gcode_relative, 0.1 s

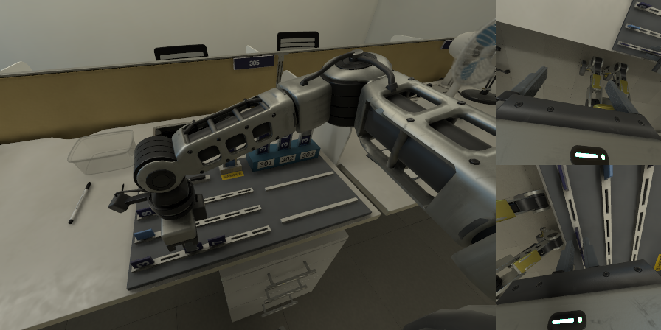R 350 25 70, 0 0 -100, 100 0 0, 18. L 280 320 303, 0 0 -100, 0 -100 0, 110. Base. Head -18 42. Camera 120 -26 459, 71 -23 -67, -31 -95 0

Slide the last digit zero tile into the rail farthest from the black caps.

T1 G91 G1 X0.0 Y0.2 Z-7.2 A0.1 B0.4 C-0.1 S17.9
